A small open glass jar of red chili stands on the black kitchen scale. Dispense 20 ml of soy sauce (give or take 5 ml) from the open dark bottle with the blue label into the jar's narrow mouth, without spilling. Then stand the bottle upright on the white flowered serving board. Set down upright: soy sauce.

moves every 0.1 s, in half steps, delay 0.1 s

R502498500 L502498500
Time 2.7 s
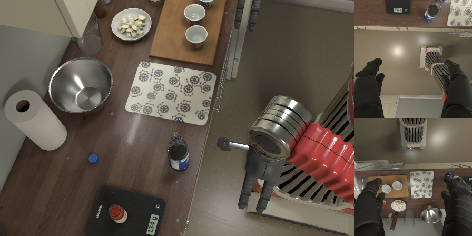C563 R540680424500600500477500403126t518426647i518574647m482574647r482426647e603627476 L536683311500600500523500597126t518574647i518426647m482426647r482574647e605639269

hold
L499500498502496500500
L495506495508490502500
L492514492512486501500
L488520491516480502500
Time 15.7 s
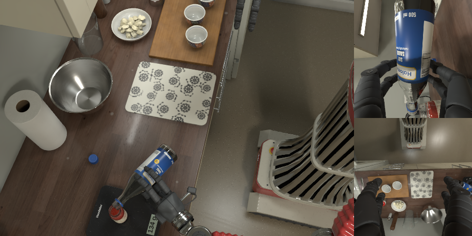C563 R539680424500600500477500403126t518426647i518574647m482574647r482426647e603627476 L466753327430501572494600493056t519536646i518464646m482464646r482536646e588741276

hold
hold
hold
hold
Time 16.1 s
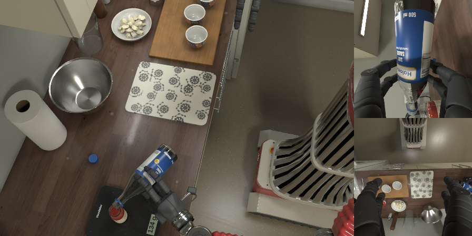C563 R539680424500600500477500403126t518426647i518574647m482574647r482426647e603627476 L466753327430501572494600493056t519536646i518464646m482464646r482536646e588741276

L502492500
hold
L502492500502500499500
hold
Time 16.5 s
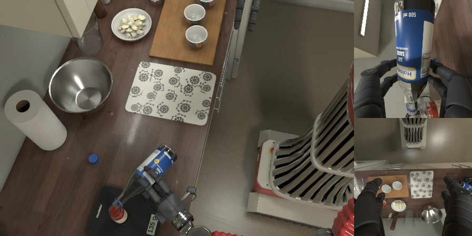C563 R539680424500600500477500403126t518426647i518574647m482574647r482426647e603627476 L466753327430501572494600493056t519536646i518464646m482464646r482536646e588741276

hold
hold
hold
L504492499
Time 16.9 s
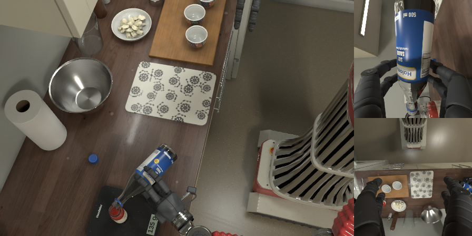C563 R539680424500600500477500403126t518426647i518574647m482574647r482426647e603627476 L466753327430501572495600493056t519536646i518464646m482464646r482536646e588741276

L504492499502500499500
hold
L502492500
hold
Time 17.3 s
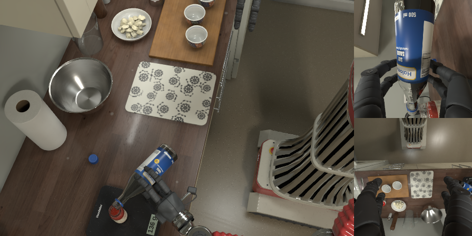C563 R539680424500600500477500403126t518426647i518574647m482574647r482426647e603627476 L466753327430501572495600494056t519536646i518464646m482464646r482536646e588741276

hold
hold
hold
hold
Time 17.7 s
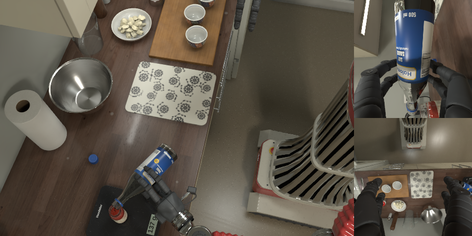C563 R539680424500600500477500403126t518426647i518574647m482574647r482426647e603627476 L466753327430501572495600494056t519536646i518464646m482464646r482536646e588741276

hold
L502494500502500499500
L502492500
hold
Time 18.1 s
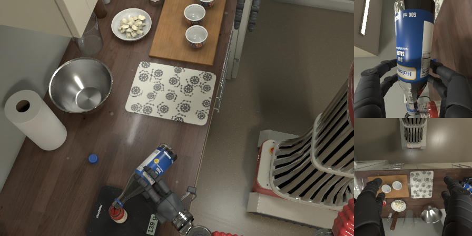C563 R539680424500600500477500403126t518426647i518574647m482574647r482426647e603627476 L466753327430501572496600494056t519536646i518464646m482464646r482536646e588741276

hold
hold
hold
hold
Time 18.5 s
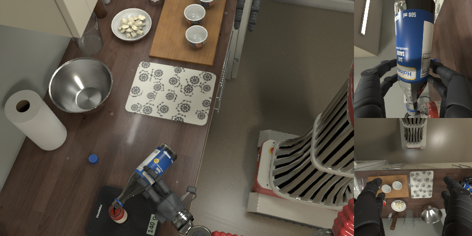C563 R539680424500600500477500403126t518426647i518574647m482574647r482426647e603627476 L466753327430501572496600494056t519536646i518464646m482464646r482536646e588741276

hold
hold
L504494499502500499500
hold
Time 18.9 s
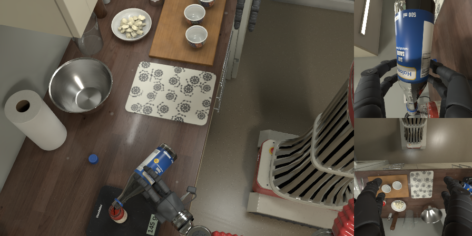C563 R539680424500600500477500403126t518426647i518574647m482574647r482426647e603627476 L466753327430501572496600494056t519536646i518464646m482464646r482536646e588741276

hold
L502492500
hold
hold
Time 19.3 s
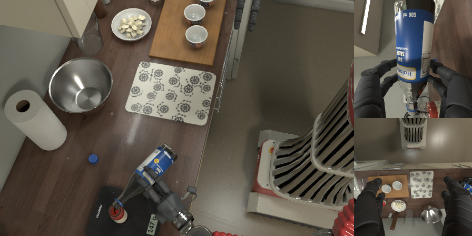C563 R539680424500600500477500403126t518426647i518574647m482574647r482426647e603627476 L466752327430501572496600495056t519536646i518464646m482464646r482536646e588741276

hold
hold
hold
hold
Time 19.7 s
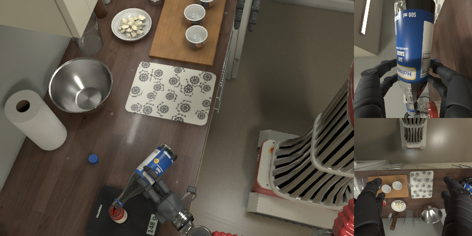C563 R539680424500600500477500403126t518426647i518574647m482574647r482426647e603627476 L466752327430501572496600495056t519536646i518464646m482464646r482536646e588741276

L502498500497500503500
L502502500495500505500
L504502501495500505500
L504498499497500503500
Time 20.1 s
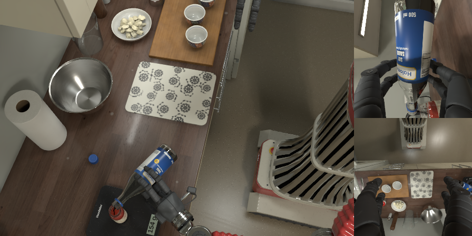C563 R539680424500600500477500403126t518426647i518574647m482574647r482426647e603627476 L466754327430501572494599492056t519536646i518464646m482464646r482536646e588741276

hold
L502494500
hold
L502494500
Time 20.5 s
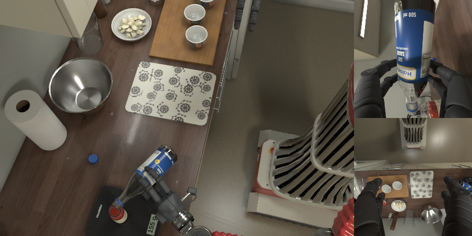C563 R539680424500600500477500403126t518426647i518574647m482574647r482426647e603627476 L466754327430501572492599491056t519536646i518464646m482464646r482536646e588742276

hold
hold
hold
hold
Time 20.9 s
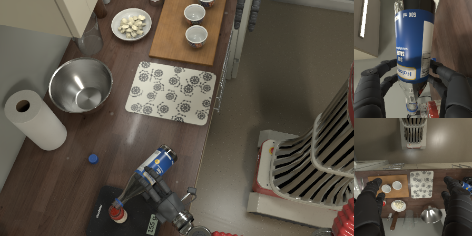C563 R539680424500600500477500403126t518426647i518574647m482574647r482426647e603627476 L466754327430501572492599491056t519536646i518464646m482464646r482536646e588742276

hold
hold
hold
hold
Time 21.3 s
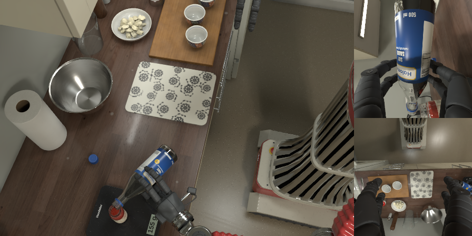C563 R539680424500600500477500403126t518426647i518574647m482574647r482426647e603627476 L466754327430501572492599491056t519536646i518464646m482464646r482536646e588742276

hold
hold
L504492501
L504482509497502505500
